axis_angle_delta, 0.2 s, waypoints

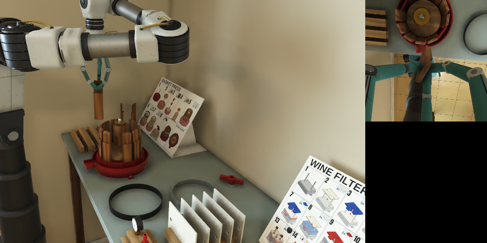R 292 -123 359, 2 3 -100, -68 -73 -3, 4, tips 0 -13 199, 5 4 198, -3 4 199. Base. Camera -320 -1073 674, 70 61 -37, 67 -74 6

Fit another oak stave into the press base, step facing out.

position: 1.6 -5.8 -0.6; rotation: -0.07 -0.09 -0.99 3.5; gripper: 0.3; thumb: 0.0 1.1 -0.4; index: -1.3 -0.9 -0.7; middle: 1.4 -1.0 -0.7
base: 0.0 0.0 0.0
